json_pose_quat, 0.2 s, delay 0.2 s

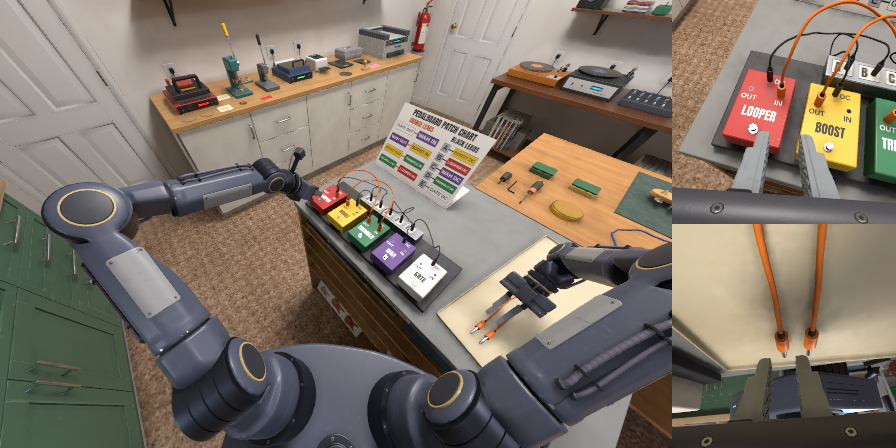R 306 -401 53, -43 56 -71, -80 -60 0, 20. L 609 149 180, 60 -38 -71, -54 -84 -1, 25. Base. Camera 50 9 688, 64 8 -77, 12 -99 0
{"right": {"position": [0.306, -0.401, 0.053], "rotation": [0.168, -0.827, 0.412, 0.344], "gripper": 0.020}, "left": {"position": [0.609, 0.149, 0.180], "rotation": [0.103, 0.887, -0.261, 0.368], "gripper": 0.025}, "base": [0.000, 0.000, 0.000]}

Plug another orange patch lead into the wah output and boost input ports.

{"right": {"position": [0.294, -0.384, 0.026]}, "left": {"rotation": [0.104, 0.886, -0.260, 0.368]}}
